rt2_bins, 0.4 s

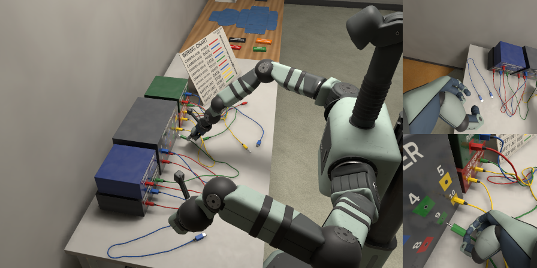R 657 -274 845, 60 45 -66, 2 -84 -55, 0, tips 13 31 91, 16 43 92, 5 37 53, -8 36 47. L 477 316 1151, -11 -84 -53, -64 -35 69, 15, tips 14 -20 90, 14 -58 92, 5 -36 63, -8 -34 55. Base. Camera 314 839 1867, 18 -74 -65, -97 -23 -1

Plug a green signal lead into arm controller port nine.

0 128 127 126 128 132 128 254 128 128 128 128 128 128 128 128 128 128 128 128 128 128 128 128 128 128 210 128 128 128 128 128 128 128 128 128 128 128 128 128 128 128
